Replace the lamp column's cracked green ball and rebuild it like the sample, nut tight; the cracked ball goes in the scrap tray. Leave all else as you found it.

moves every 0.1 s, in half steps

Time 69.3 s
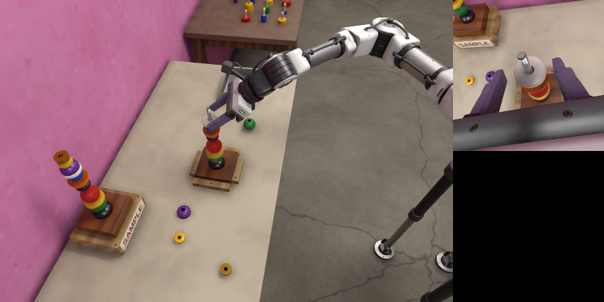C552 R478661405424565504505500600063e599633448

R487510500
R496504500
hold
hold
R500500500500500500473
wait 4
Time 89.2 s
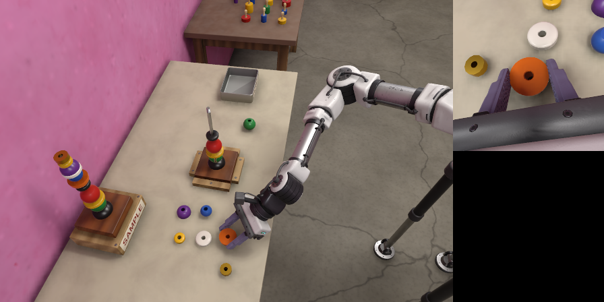C552 R485715340429565473464500593048e576658430

hold
hold
hold
R500500500500500500504
hold
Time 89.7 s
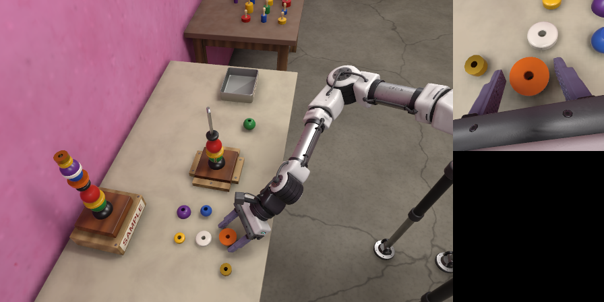C552 R485716340429565473464500593066e576658430

hold
hold
R510482503
R521462508
R526448515
R525446521500504500488
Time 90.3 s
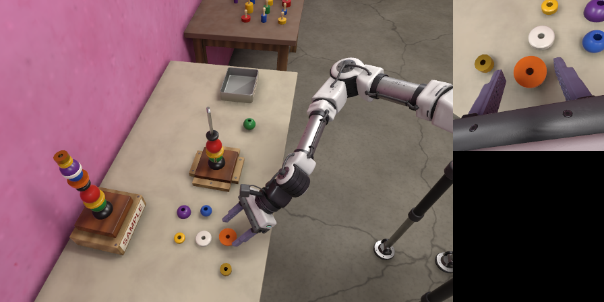C552 R489708342429565473465500594066e578654433

R519442538500508500500
R514436558500512500500e533462532
R509434580500516500500e547456541
R506432592500518500500e550452538
R501434598500520500500e553446537
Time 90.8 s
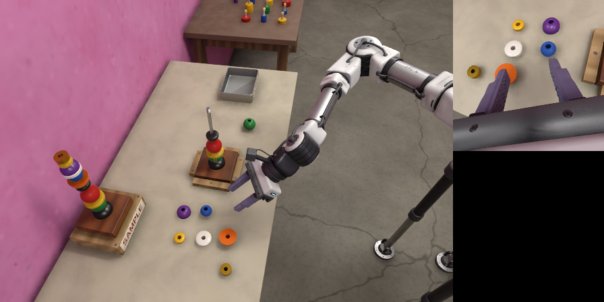C552 R492691361426565482477500597054e588643442

R497436601501520498500e553450533
R493440604500520500500e555454529
R491442605500518500500
R487444607500518500500
R484448606500518500500
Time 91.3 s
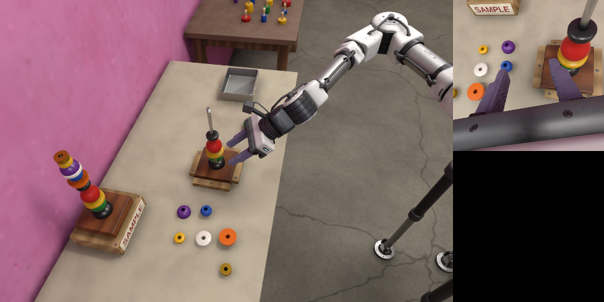C552 R490676388424565495494500600054e602630449

R478458599500518500500
R474472585500516500500
R471490559502512501500
R468508533502508501500
R463524513
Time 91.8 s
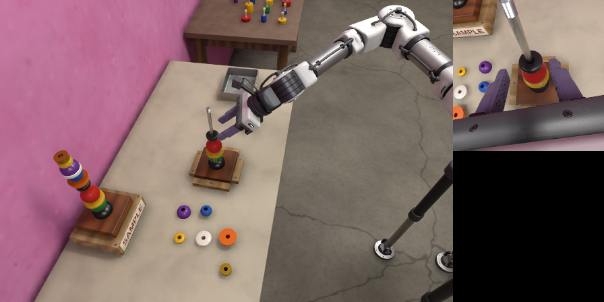C552 R483672404424565504505500600054e605626450

R459532506
R463530502
R475522501
R487510500
hold
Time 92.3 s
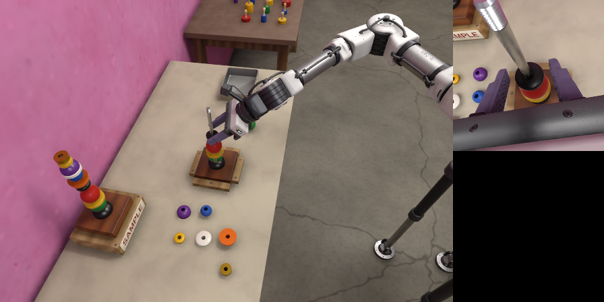C552 R476678405424565504505500600054e599630448

hold
hold
R500500500500500500474
hold
hold
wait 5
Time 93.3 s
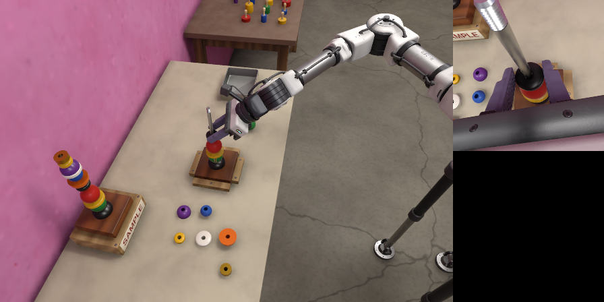C552 R476678405424565504505500600037e598630448

R500478500
R500452500
R500422500
R501406498
R500396500
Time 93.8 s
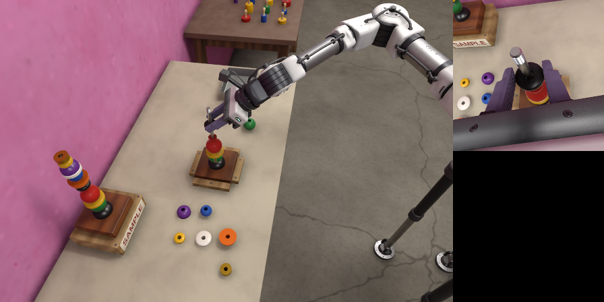C552 R476664405424565504505500600037e599622448

R500396500
R500414500
R500438496
R503464484500498500500
R508482466500496500500
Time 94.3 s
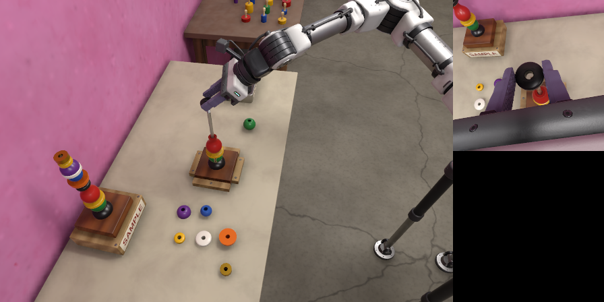C552 R476644404424565504505500600036e600611446

R514504440500494500500e488490492
R517522419500492500500e480498490
R521544412500492500500e476508490
R521560412500490500500
R520572418500490500500
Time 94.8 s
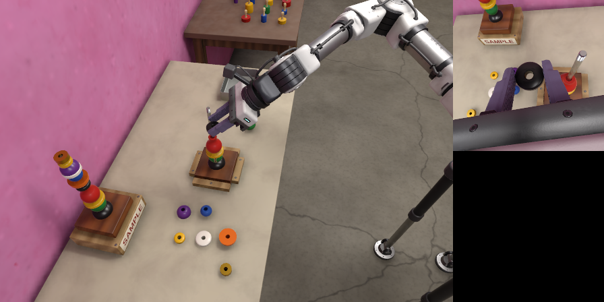C552 R481651384424565499498500600036e594612444

R517582428498490499500
R515592438498490499500
R513596446500490500500
R510600456500490500500
R509602464500490500500
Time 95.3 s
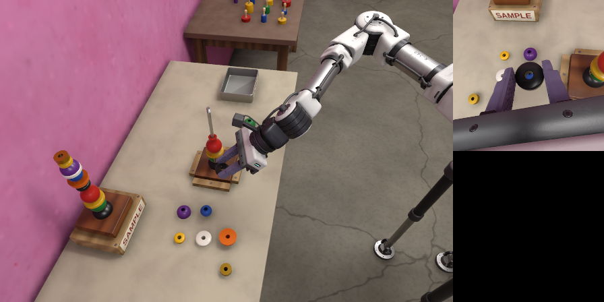C552 R484675369424565492489500599036e587627442

R508606470500490500500
R507606477500490500500
R503602484500490500500
R503596490500492500500
R502588492500494500500
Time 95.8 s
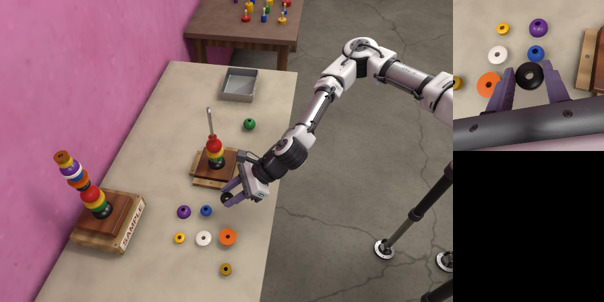C552 R486701363425565485481500598036e585644441

R503578495500494500500
R501562498
R500546500
R500532500
R502522501
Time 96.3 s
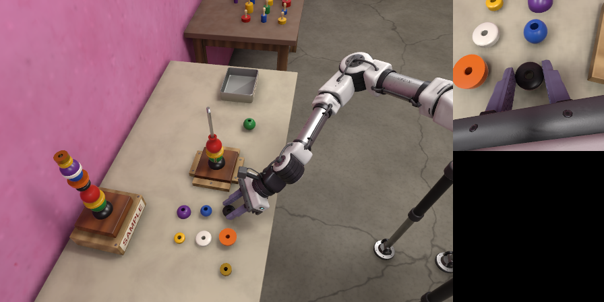C552 R486717362426565483478500598036e586654439

hold
R500502500
hold
hold
R500502500500500500514
R499500502500500500518
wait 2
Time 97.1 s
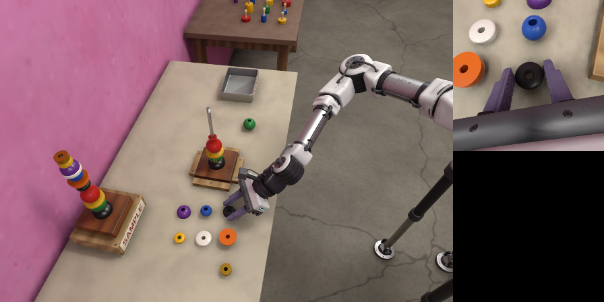C552 R486718362425565483478500598047e586655439

hold
hold
hold
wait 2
R509484500
R518468504
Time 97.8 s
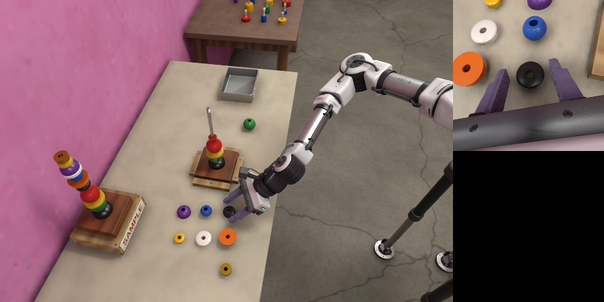C552 R487716362425565483478500598054e586654439

R520460510500502500500
R517462515500504500512
R512456530500506500500
R508446551500510500500
R503438571500514500500
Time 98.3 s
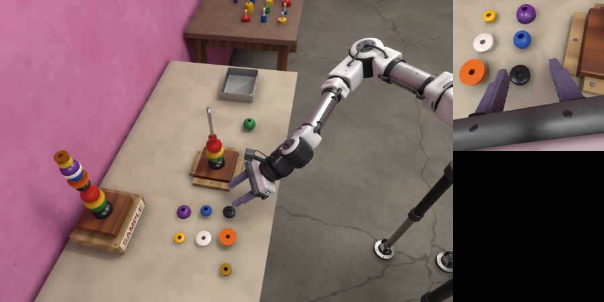C552 R491703371425564488484500599058e592646444

R498436581500516500500
R492438588500516500500e540448522
R489440590500516500500e539450519
R485444593500516500500
R481450589500516500500
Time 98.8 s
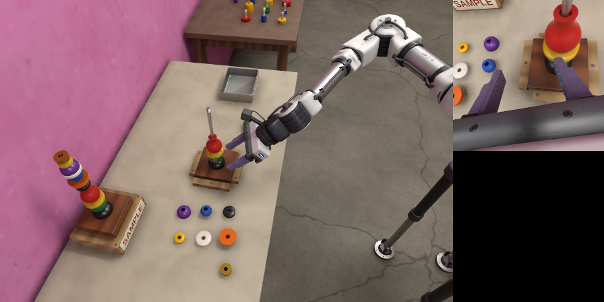C552 R489688394424564499498500600066e602632449

R478464576500514500500
R475480559500510500500
R474498534500506500500
R472512515
R467526504500502500500
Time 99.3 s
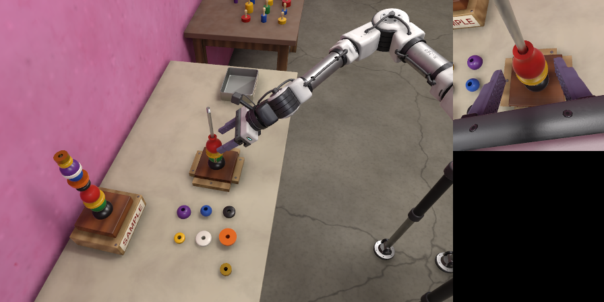C552 R482686405424565504505500600066e602628449

R465530503
R469526500
R478518500
R489510499
R497504501
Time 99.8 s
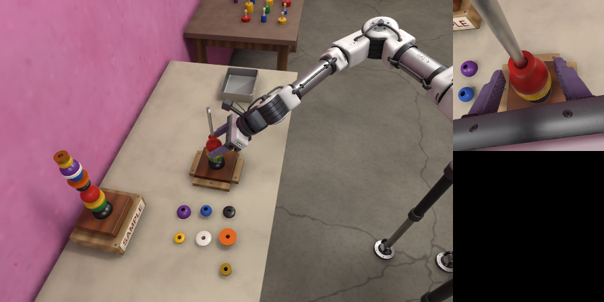C552 R476691405424565504505500600066e597632447

hold
hold
R500500500500500500473
hold
hold
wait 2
